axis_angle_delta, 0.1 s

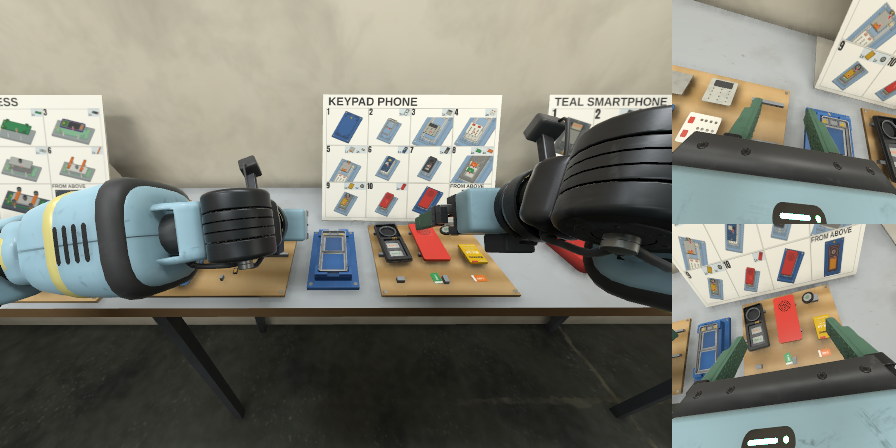R 551 -194 114, 75 0 -67, 0 -100 0, 110. L 627 101 56, 82 0 -58, 0 -100 1, 59. Base. Head 0 35. Camera 263 0 315, 82 0 -58, 0 -100 0

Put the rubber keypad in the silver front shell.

right position: 0.0 0.0 0.0; rotation: -0.48 -0.48 -0.74 0.1
left position: 1.7 4.9 -0.1
base: 0.0 0.0 0.0
head: -0.1 0.0
